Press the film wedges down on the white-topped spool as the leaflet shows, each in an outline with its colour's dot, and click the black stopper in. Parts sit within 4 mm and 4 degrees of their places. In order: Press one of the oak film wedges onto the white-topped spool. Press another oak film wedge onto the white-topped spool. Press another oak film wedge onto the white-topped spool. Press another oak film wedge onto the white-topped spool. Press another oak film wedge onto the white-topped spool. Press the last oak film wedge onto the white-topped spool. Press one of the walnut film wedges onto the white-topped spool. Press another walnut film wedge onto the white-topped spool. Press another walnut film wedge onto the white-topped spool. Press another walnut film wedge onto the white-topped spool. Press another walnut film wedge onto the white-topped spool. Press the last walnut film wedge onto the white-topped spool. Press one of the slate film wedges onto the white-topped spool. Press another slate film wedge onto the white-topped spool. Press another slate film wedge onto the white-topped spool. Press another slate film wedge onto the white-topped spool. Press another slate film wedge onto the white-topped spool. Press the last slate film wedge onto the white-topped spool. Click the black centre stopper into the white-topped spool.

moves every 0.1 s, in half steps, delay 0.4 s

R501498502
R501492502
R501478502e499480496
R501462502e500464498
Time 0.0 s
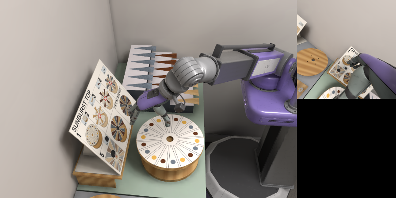C544 R494665396500600500401500513093t515490622i521603619m504605623r487605619l472601598e538625412

R501448502e499452496
R501444502e499448498
R501444502e499448498
R501456502e500456500
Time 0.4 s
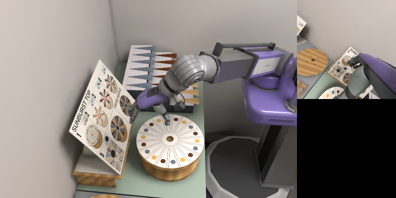C544 R494662396500600500401500513093t515490622i521603619m504605623r487605619l472601598e538624412

R501470502e498472500
hold
hold
hold
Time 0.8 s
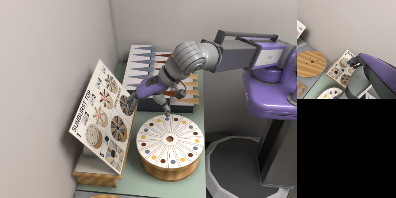C544 R494652396500600500401500513093t515490622i521603619m504605623r487605619l472601598e538613412

hold
R501498502
hold
Rr500499500
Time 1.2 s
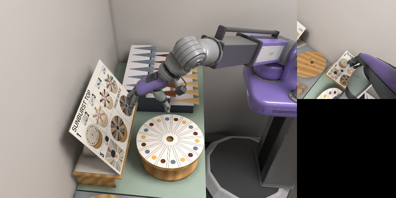C544 R494649396500600500401500513093t515490622i521603619m504605623r487605619l472601598e538610412

Ri501500500m501500500r500485503l500495503
Ri502500500r500456498l502473507
Ri502500500m502500500r503436474l506447497
Rr504446459l509442475
Rr503473467l507462470
Rr501492481l504485477
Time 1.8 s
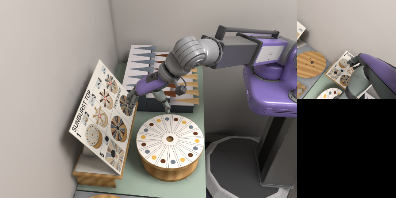C544 R494649396500600500401500513093t515490622i522603619m504605623r487595622l472598600e538610412

Rr500499493l502496488
Rr501499495l502498494
B499502500
B497507500
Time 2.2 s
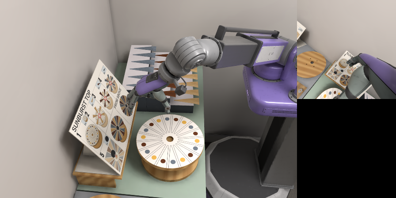C544 R494649396500600500401500513093t515490622i523603619m506605623r491533584l480535580e538610412

Rr500500499 B495513500
B493518500
B491524500
B490529500
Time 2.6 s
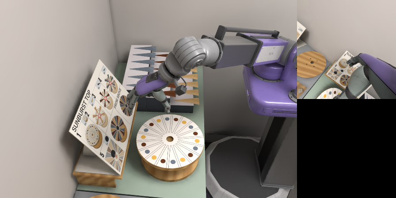C544 R494649395500600500401500513093t515490622i523603619m506605623r492531579l481532571e538610412

B488533499
B486537499
B484541500
B483545500
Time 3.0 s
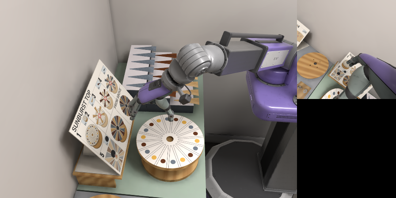C544 R496649386500600500401500513093t515490622i523603619m506605623r492532578l481532571e540610404

B482548500
B481550500
B480552499
B480553499
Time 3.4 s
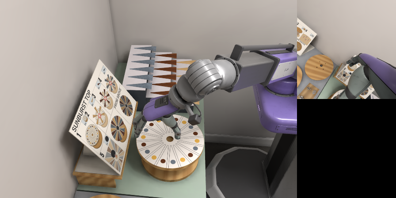C544 R500649368500600500401500513093t515490622i523603619m506605623r492532578l481532571e544610387

B480555500
B479556500
B479555500
B480554500
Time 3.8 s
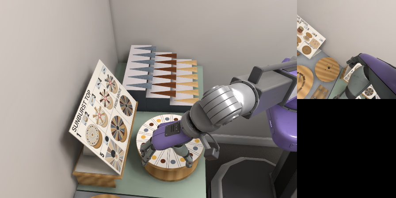C544 R505649345500600500401500513093t515490622i523603619m506605623r492532578l481532571e549610364

B480554499
B481551499
B482548500
B483546500
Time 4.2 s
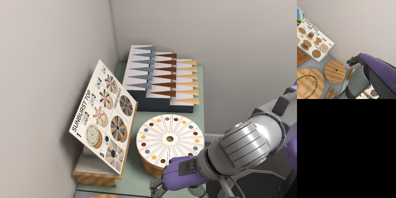C544 R511649320500600500401500513093t515490622i523603619m506605623r492532578l481532571e555610339

B484543500
B485539500
B486535499
B488530499
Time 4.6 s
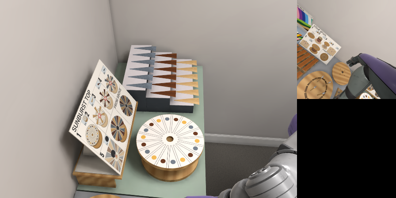C544 R516649297500600500401500513093t515490622i523603619m506605623r492532578l481532571e560610316

B490526500
B493521500
B495515500
B496510500
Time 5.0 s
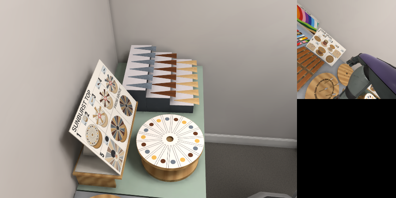C544 R520649280500600500401500514093t515490622i523603619m506605623r492532578l481532571e564610298

hold
hold
hold
hold
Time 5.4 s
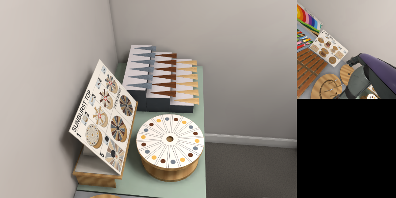C544 R522649271500600500401500514093t515490622i523603619m506605623r492532578l481532571e566610288

hold
hold
hold
R506510533t500501500i500499500m500499500
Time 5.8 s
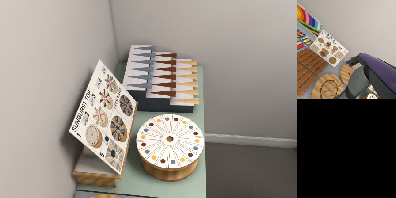C544 R522649271500600500401500514093t515490622i523603619m506605623r492532578l481532571e567610287

R514524567500502500500t500505500i500496501m500496500
R519538602499514498500t500508500i500494502m500492500
R521546621498526493500t500510500i500492503m500490500
R521550627496536491500t500510500i500493502m500489500
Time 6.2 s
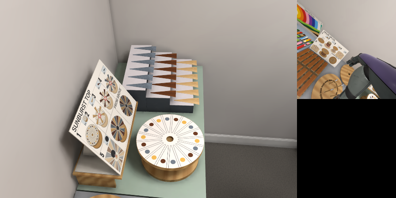C544 R522650271500600500401500514093t515490622i523603619m506605623r492532578l481532571e567610287

R521550629497542489500t500511500i500493502m500489500
R523550630497548489500t500511500i500492501m500489500
R523550630497550489500t500509500i500491501m500489500
R522550632495552488500t500507500i500490500m500489500
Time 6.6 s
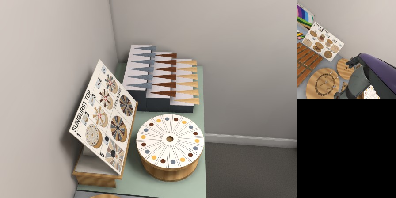C544 R526658291503600498403503525081t515500622i523596621m506596623r492532578l481532571e570616301

R522550634493554488500t500505500i500490500m500489500
R522550634490554489500t500505500i500489500m500489500
R524552632490556489500t500506500i500489500m500495500
R525552630490558491500t500507500i500490500m500495500
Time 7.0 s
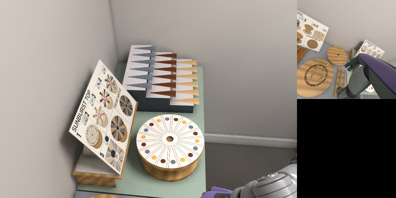C544 R530668316509599493417511554057t515512622i523585623m506581623r492532578l481532571e571624319

R524552632488558491500t500507500i500495500m500496500
R524552632487560493500t500507500i500497500
R526552633487560495500
R527550631486560497500t500501500i500498500
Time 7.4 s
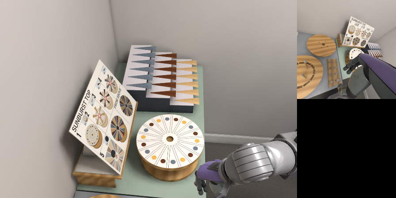C544 R535679342511598481443522579037t515519622i523571623m506570623r492532578l481532571e570632338

R527552631486560498500t500506498i500496499m500497499r500499498l501500499
R526552633485562500500t500502500i501500500m501500500r499500500l501500500
R524552632487562501500i500501500m500501500
R516552630487560503500
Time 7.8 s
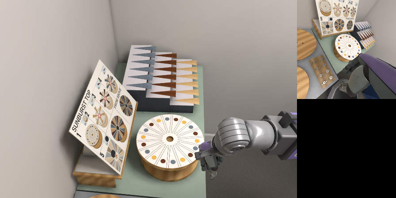C544 R539689367505595468480532593026t515526622i523567623m506567623r492532578l481532571e569640360

R510552631488560505500i500501500
R512552629488560505500
R516552630490558508500
R521552629490558508500
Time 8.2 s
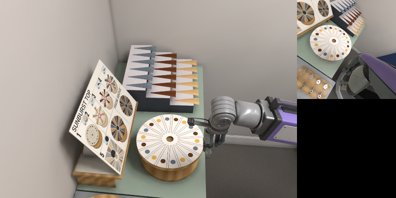C544 R543700393489591459519542589023t515528622i524566623m506566623r491531578l481532571e571648384

R526552626491556510500
R532554624493556511500
R537554621493556511500
R542556618495556511500
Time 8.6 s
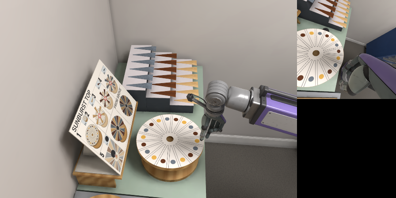C544 R545711419468586459550552570024t515528622i524567623m506567623r491532578l481532571e573657407

R545556617497554512500
R541556616499552512500
R534556618499550512500
R527558620499546510500
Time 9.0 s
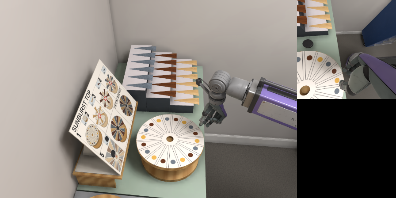C544 R551722444448580470568560543024t515528622i524567623m506567623r491532578l481532571e581666429

R525558622499542510500
R523558621502534509500
R521558621503526505500
R519554612
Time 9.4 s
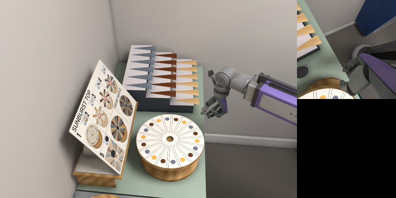C544 R558733468434574489573567516024t515528622i524567623m506567623r491532578l481532571e590676446

R515552603502506500500
R512544583
R506536564
R503522538
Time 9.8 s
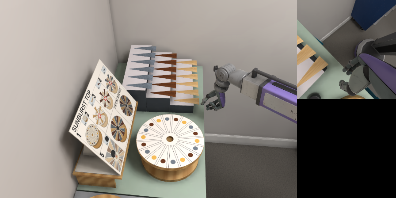C544 R562745492429571504571571500024t515528622i524567623m506567623r491532578l481532571e594686465

R501514519
R500508506
R500502502
hold
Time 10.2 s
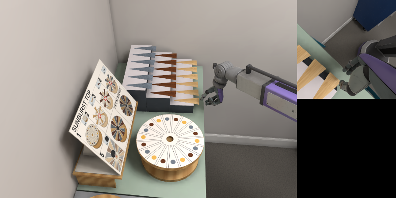C544 R564753508429570505570571499024t515528622i524567623m506567623r491532578l481532571e595694481

hold
hold
hold
R500498498
hold
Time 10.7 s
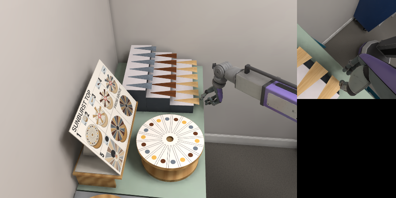C544 R565755510429571505571571500024t515528622i524567623m506567623r491532578l481532571e594696483

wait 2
R482508506
R464518511500502500500t500501500i500499500m500499500
R458516510
R467506506t500503500m500498500
R479496503t500501500i500498500m500499500
R485490500t500506498m500498499r500499498l501500499
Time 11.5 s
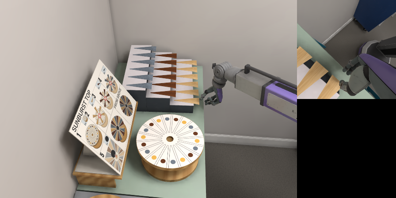C544 R564755510429571505571571500024t515528622i524567623m506567623r491532578l481532571e593696483

R490488499t499502500i500499500m500499500r500500499l501500500
R494488499t499504500i500497500m500496500
Ri500496500
Rt500503499i500498500m500499500
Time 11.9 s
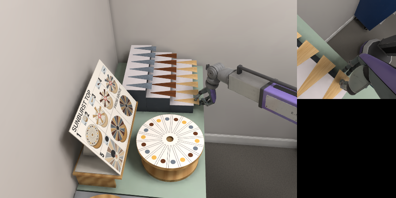C544 R557757512430571506571571499020t516530622i524565623m506565623r491532578l481532571e587698486

Rt501509497i499496499m500497498r500499496l501500497
Rt500501500i500498499m500498500r501500500l501501500
Rt500501501i500497499m500497500r500500501
Rt500500501i501500500m500498501
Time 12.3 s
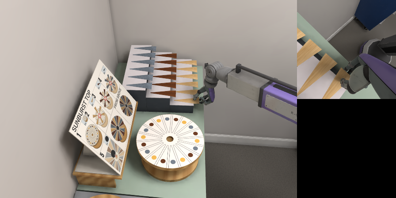C544 R555755512430571506571571499013t515534622i524562623m506562623r491532578l482532570e585696486

Rt500502501i500501501m500497501l500500501
Rt500503501m500496501
Rt500504500m500495500
Rt500504500i500497500m500495500
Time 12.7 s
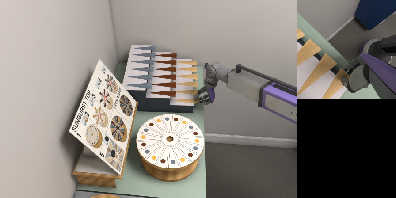C544 R555755512430571506571571499006t515538621i523559622m506559622r492531578l482532570e586696486

Rt500501500i500496499
R500498500i500495499m500498499
Ri500496499
Rt500501499i500497499
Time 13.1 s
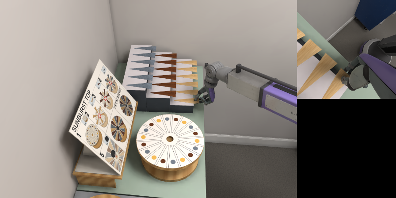C544 R555755512430571506571571499002t515541622i524560622m506555623r491531578l481532570e586696486

Rt500505498i499500500m500497499r500500499
Rt501511496i499498500m500495498r500499497l501500498
R500492500t502516493i499495498m499492496r500499496l502499496
R496482501500502500500t502516493i499493498m499491496r500499496
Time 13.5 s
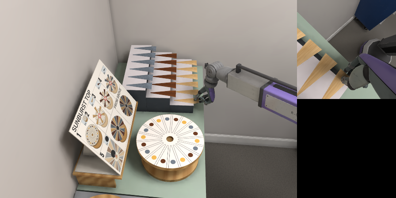C544 R555755512429571506571571499000t515540623i524555621m506553623r491531578l481532570e586696486

R489468501r500499496l502500496
R481452501r500499496l502500496
R477442502r500499496l501499496
R477436502i499496498r500499496l501499496
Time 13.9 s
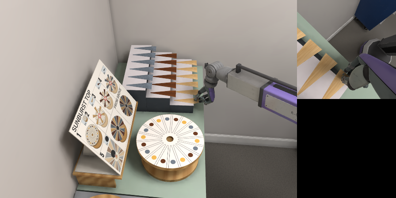C544 R555755512429571506571571499000t515542622i523554621m506553623r491531576l482532568e585696486

R479428501r500499496l500499496
R481430501m499491495r500499496
R487428501500500500500r500499496l500500498
R498422500m500491495r500500496l501501498
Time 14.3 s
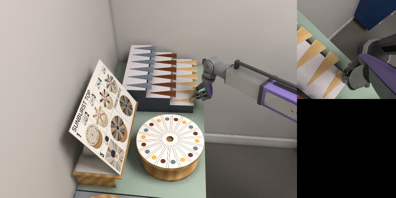C544 R551747512430571506571570498000t515542622i523553621m506553623r491530572l483531563e582689486

R502436499
R504466499
Rr500500497
hold
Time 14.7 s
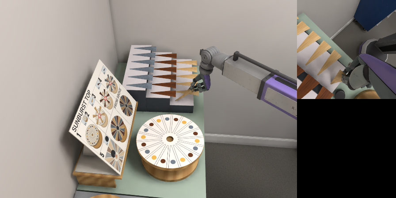C544 R547733513430571507571570498000t515542622i523554621m505552623r492528568l483530559e579678487

hold
hold
R495470488500494498500
R488442472501484496500
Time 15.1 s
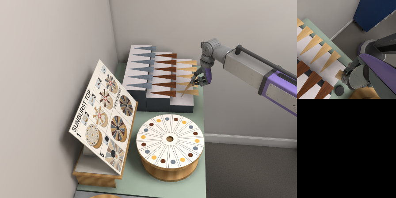C544 R548725513430571507571570498000t515542622i523554621m507552623r492528566l484531557e579671487

R476426442501468490500
R464430414502456484500
R454440395504446483500
R451450386507440481500
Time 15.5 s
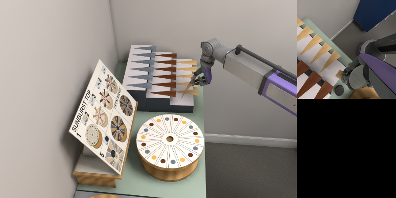C544 R547724512430571506571570499000t515542622i523554621m507552623r492528565l484531556e579669486

R450462382507436481500
R450470382509436482500
R450480382510438484500
R450484382512442486500
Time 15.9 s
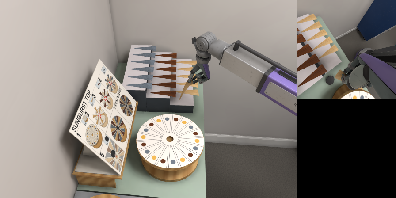C544 R541710496438578489575563521000t515542622i523554621m507552623r492528565l484531556e570657475

R454492389511450488500
R461502401510460492500
R475516430505476495500t501514494r500501498l500500501
R490528458502490499500
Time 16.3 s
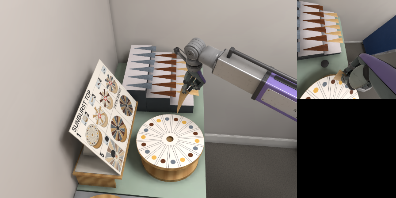C544 R532704472458586471565551556000t516542622i523554621m507552623r492528565l484531556e558652454

R506534493
R518536517
R527534534
R528532536
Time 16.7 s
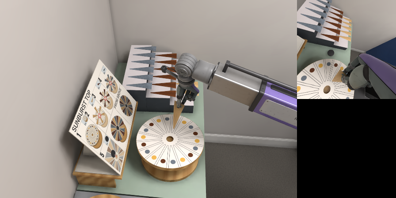C544 R524705452473591468550542576000t515542622i523554621m507552623r492528565l484531556e550652435

R528530534
R525530531
R519522523
R511514513
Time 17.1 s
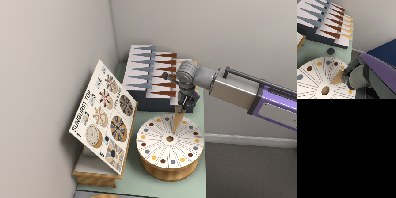C544 R527712454473591467549542577000t515542622i523554621m507552623r492529564l483531556e552659436

R507508506
hold
hold
R502498500
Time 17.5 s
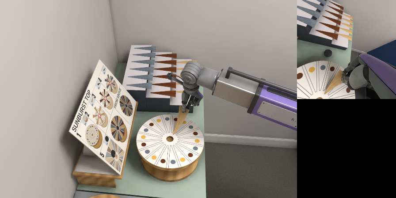C544 R531718460473590467549542576000t515542622i523554621m507552623r492529564l483531556e556664441

hold
hold
hold
hold
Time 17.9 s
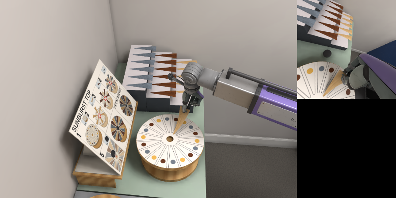C544 R532719460473591467549542576000t515542622i523554621m507552623r492529564l483531556e557665441

R502498500
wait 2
R510510509
R519522515
R518526517
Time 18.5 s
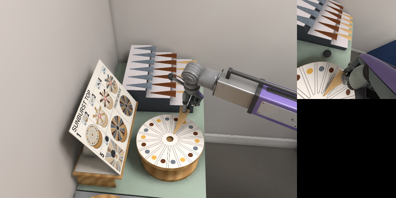C544 R532719461473591468549542576000t515542622i523554621m507552623r492529564l483531556e557664441

R515526514t500513495m498490495
R511528513
R512532511
R508534508t501514494i499496499m500492496
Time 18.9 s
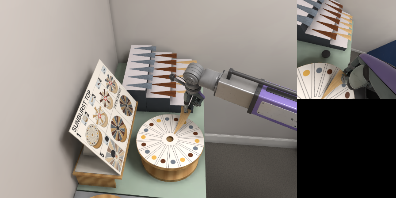C544 R534722462473591467549542576000t515542622i523554621m507552623r492529564l483531556e559666443

R506536508
R506536508
R506532508t501510496i500497499m500494497
R505522505t500503499i500499500m500498499r500500499l500500501
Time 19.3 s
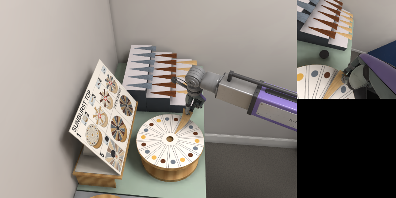C544 R536728465473591467549542576000t514542622i523554621m505552623r492529564l483531556e561671445

Rt500499500i500501500m499500500r500499500l500500499
Rm500501500r499500500l501500500
Rt500499500i500501500m500501500r500501500l501500500
Ri500501500m500502500r500501500
